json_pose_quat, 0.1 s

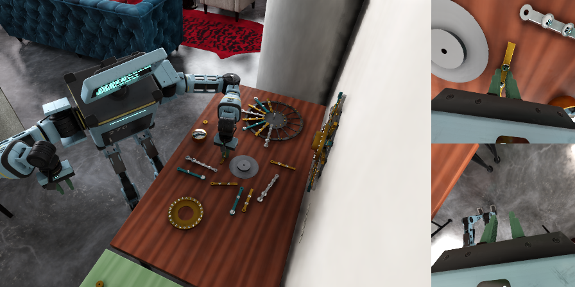R 356 -344 198, 1 0 -100, 0 -100 0, 26. L 445 360 18, 1 0 -100, -85 -53 -1, 11. Base. Camera 1177 -197 1120, -56 38 -74, 56 83 0
{"right": {"position": [0.356, -0.344, 0.198], "rotation": [0.002, 1.000, 0.000, 0.003], "gripper": 0.026}, "left": {"position": [0.445, 0.360, 0.018], "rotation": [0.003, -0.875, 0.485, -0.007], "gripper": 0.011}, "base": [0.000, 0.000, 0.000]}

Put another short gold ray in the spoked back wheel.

{"left": {"position": [0.444, 0.366, 0.051], "rotation": [0.003, -0.878, 0.479, -0.006], "gripper": 0.000}}
